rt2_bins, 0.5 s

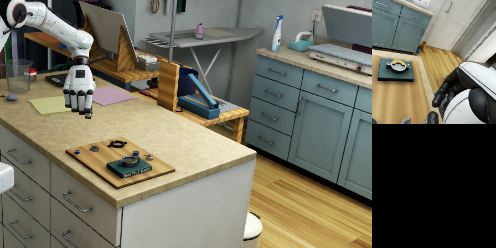R 571 -107 142, 2 -12 -99, -85 -52 4, 1, tips 24 49 154, 26 82 156, 9 61 104, -14 57 93, -30 56 84. Base. Camera -927 -1169 862, 85 38 -36, 44 -89 10

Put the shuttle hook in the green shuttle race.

0 133 126 76 138 138 56 250 128 128 129 128 130 129 128 128 128 128 128 129 129 128 128 128 128 128
